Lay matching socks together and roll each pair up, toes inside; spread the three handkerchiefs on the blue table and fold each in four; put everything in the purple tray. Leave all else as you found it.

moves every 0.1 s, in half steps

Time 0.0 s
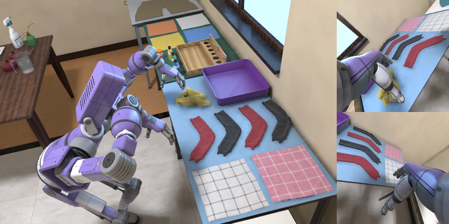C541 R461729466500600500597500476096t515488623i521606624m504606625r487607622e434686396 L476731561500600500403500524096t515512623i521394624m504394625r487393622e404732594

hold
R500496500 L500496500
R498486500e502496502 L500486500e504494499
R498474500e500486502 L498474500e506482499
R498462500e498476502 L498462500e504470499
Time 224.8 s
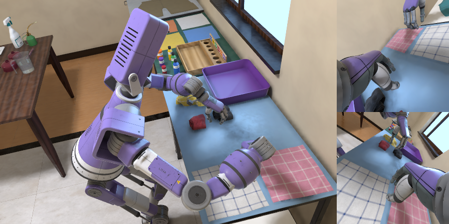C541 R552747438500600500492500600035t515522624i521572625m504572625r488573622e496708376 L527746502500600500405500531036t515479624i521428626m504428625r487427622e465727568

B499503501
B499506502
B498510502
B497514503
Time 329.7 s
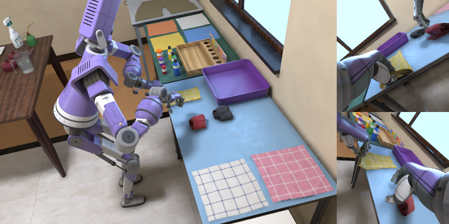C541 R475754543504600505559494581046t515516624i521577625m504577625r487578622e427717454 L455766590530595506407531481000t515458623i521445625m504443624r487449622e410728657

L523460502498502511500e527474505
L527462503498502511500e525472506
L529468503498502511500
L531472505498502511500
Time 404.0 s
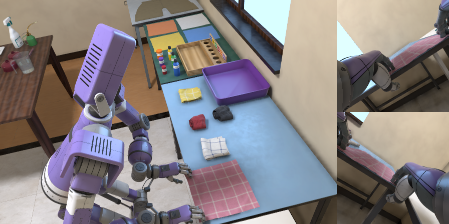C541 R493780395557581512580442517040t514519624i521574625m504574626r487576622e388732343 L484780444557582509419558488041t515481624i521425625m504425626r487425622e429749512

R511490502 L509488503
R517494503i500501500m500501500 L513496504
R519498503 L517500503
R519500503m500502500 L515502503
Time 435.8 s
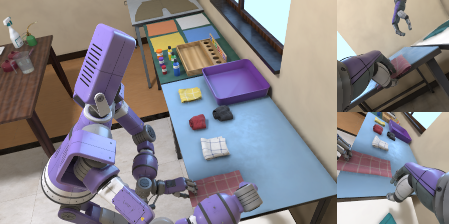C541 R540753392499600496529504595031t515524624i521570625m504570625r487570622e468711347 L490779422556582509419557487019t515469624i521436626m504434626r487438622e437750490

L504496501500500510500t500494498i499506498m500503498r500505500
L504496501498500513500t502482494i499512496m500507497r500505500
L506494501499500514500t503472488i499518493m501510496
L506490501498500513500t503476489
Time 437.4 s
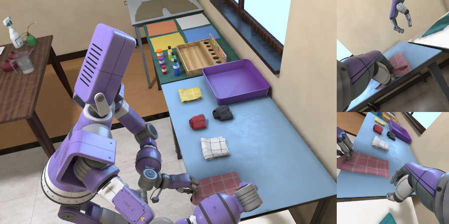C541 R540753392499600496529504595031t515524624i521570625m504570625r487570622e468711347 L492775423541591507410542486000t515453620i521441626m504445624r487447622e440748491

Lt502491497i499514495m500503499
Lt502492497i500513495r500501500
Lt501494498i499512496
L502496500500500502500t501496499i499511496m500502499
L502492500499500504500
L506482501499500506500
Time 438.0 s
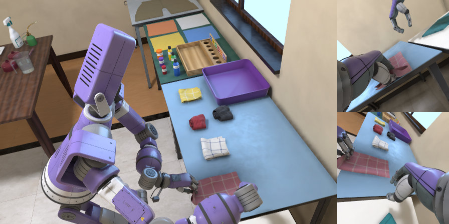C541 R540753392499600496529504595031t515524624i521570625m504570625r487570622e468711347 L492774423539592506409540486000t515454621i521441626m504445624r487448622e440748491

L511474502497500509500t501495498
L514468501498500511500
L514470501498500511500r500501500
L519468503498500511500
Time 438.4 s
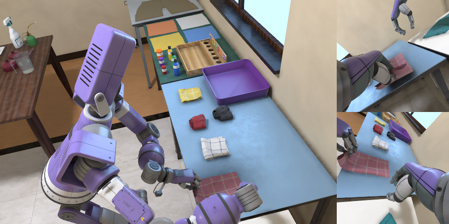C541 R540753392499600496529504595031t515524624i521570625m504570625r487570622e468711347 L495768423533594505407533485000t515454621i521441626m504445624r487449622e443747490

L521470504498500511500
L523470504500500510500e526486495
L525472504500500510500
L527474503498500511500
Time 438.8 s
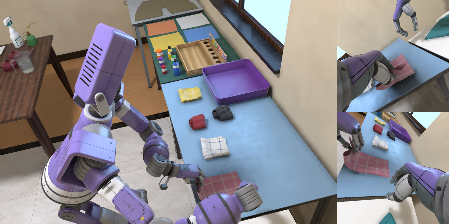C541 R540753392498600496529504595031t515524624i521570625m504570625r487570622e468711347 L499762424525597504405526485000t515454621i521441626m504445624r487449622e447744489

L529476503498500513500
L529480503498500513500
L531484505498500513500
L532486507498500513500
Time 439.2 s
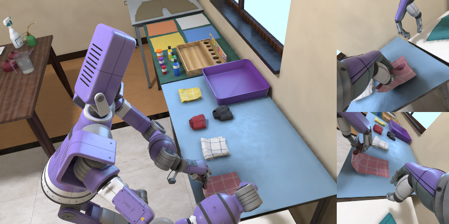C541 R540753392499600496529504595031t515524624i521570625m504570625r487570622e468711347 L505758425516599502403516485000t515454621i521441626m504445624r487449622e451742488

L534486506498500513500
L535488504498500513500
L536492506498500513500
L538494506498500513500e524480498
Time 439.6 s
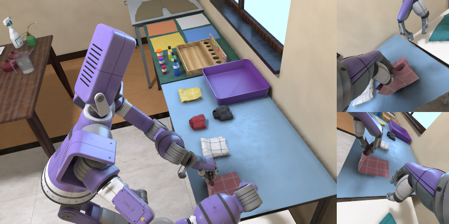C541 R540753392499600496529504595031t515524624i521570625m504570625r487570622e468711347 L512756426507600501401507485000t515454621i521442626m504445624r487449622e455739486

L536496506498500513500e529474503
L536500506498500513500e532470507
L534506506498500513500e527474505
L536512506497500515500e525474506
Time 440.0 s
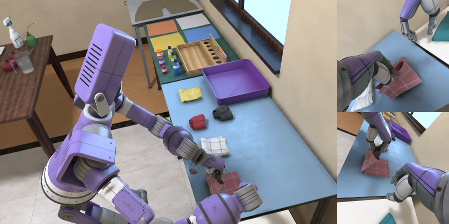C541 R540753392499600496529504595031t515524624i521570625m504570625r487570622e468711347 L519757427498600500401498485000t515454621i521442626m504445624r487449622e461733486

L533514504497500515500e525472506
L533516504498500513500e523474502
L532520507498500513500e520476500
L529520505497500515500e523472502
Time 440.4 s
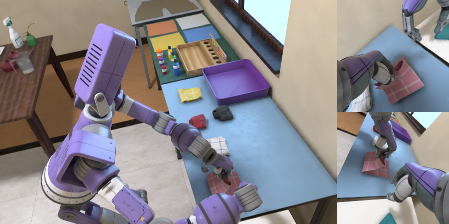C541 R540753392499600496529504595031t515524624i521570625m504570625r487570622e468711347 L525760428489599498402488485000t515454621i521442626m504445624r487449622e466728487

L527520503497500515500e525468502
L527522503498500513500e522470500
L525524504498500511500e520472498
L519520503497500509500e516476499
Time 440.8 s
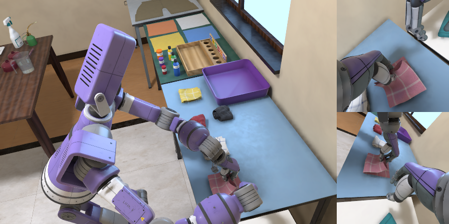C541 R540753392499600496529504595031t515524624i521570625m504570625r487570622e468711347 L530765429478597496404478485000t515454621i521442626m504445624r487449622e470721487

L511514502499500506500e510482498
L504506501e506492499
hold
L500500502500500500500
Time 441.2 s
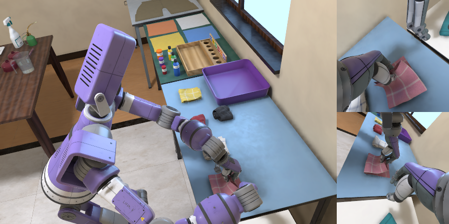C541 R540753392498600496529504595031t515524624i521570625m504570625r487570622e468711347 L531766429476597496404476485000t515454621i521442626m504445624r487449622e472719487

L500500500
hold
hold
hold
L508506501499500506500
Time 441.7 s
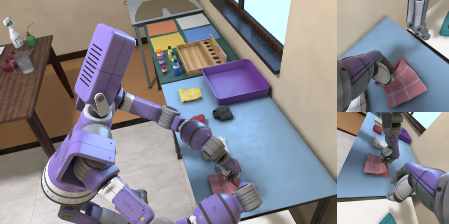C541 R540753392499600496529504595031t515524624i521570625m504570625r487570622e468711347 L531766429476597496404475485000t515454621i521442626m504445624r487449622e472719487

L516512501498500511500e510480486
L521516502498500513500e513474483
L521516502498500511500e511476484
L516512501497500509500e509480484
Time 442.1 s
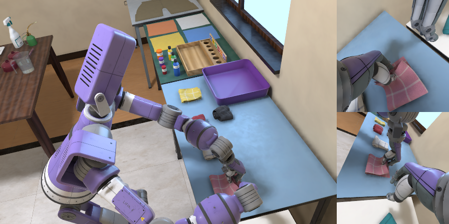C541 R540753392498600496529504595031t515524624i521570625m504570625r487570622e468711347 L534769429468595495406468486000t515454621i521442626m504445624r487449622e474715483

L513508502499500506500e508482488
L509508503e506486491
L511506502499500504500e504486489
L511506502499500504500e506484487
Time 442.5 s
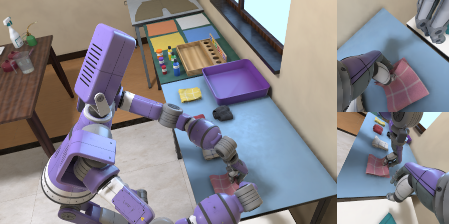C541 R540752392499600496529504595031t515524624i521570625m504570625r487570622e468711347 L537771430464593494408464486000t515454621i521442626m504445624r487449622e475711481

L511508502499500504500e506486487
hold
hold
hold
hold
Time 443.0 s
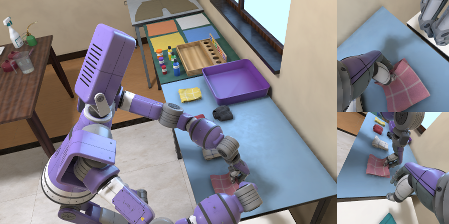C541 R540753392499600496529504595031t515524624i521570625m504570625r487570622e468711347 L538772430463593494408462486000t515454621i521442626m504445624r487449622e476710479

hold
L504504501
L511506502
L513506502502500500500e503482483
L513504502e504482487
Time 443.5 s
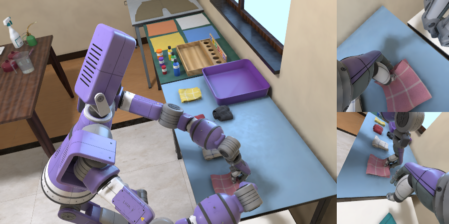C541 R540753392499600496529504595031t515524624i521570625m504570625r487570622e468711347 L539773430463593494408462486000t515454621i521442626m504445624r487449622e476708477

L510500500501500494500t501498500i500509497m500501500r500498500e504490501
L506502501502500487500t500506502i500503499m500498501r500494500e504502520
L506498501503500483500t500511503i500499499m500496501r500493500
L504500501503500483500t500511502r500493500
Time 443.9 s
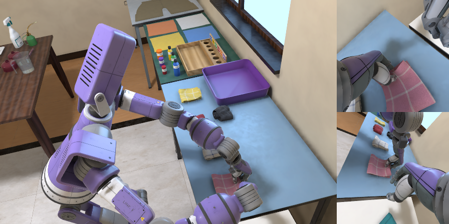C541 R540753392499600496529504595031t515524624i521570625m504570625r487570622e468711347 L541773431470595496406469485001t515459623i521443625m504443625r487445622e477707479

L504498501501500484500t500511502i500494500m500495500r500493500e503500526
L502500502501500484500t500504501i500497501m500498500r500496500
L504500501501500484500t500505500i500495500m500495500r500494500
L502502500503500483500t500501500i500498500m500498500r500498500
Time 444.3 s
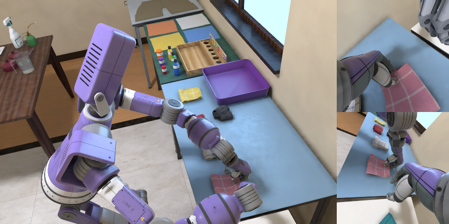C541 R540753392499600496529504595031t515524624i521570625m504570625r487570622e468711348 L542773431481598497403481485015t515468625i521438626m504439625r487438622e477708484

L504500499503500483500t500505500i500495500m500494500r500494500
L504500499503500483500t500502500i500498500m500498500r500498500e502500514
L504500501501498484500t500506500i500494500m500494500r500494500
L504498501501500484500t500502500i500499500m500499500r500499500
